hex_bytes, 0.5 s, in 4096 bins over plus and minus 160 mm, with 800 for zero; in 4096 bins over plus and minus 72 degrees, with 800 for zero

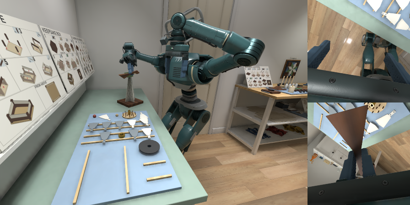R -144 139 940, 15 76 -63, 41 53 74, 13. L 101 92 668, 0 100 0, -49 -1 87, 110. Base. Camera 1209, 1 34 94, 100 -4 0

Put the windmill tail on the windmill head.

800800800800800800FFA80080080080080080000079468E800
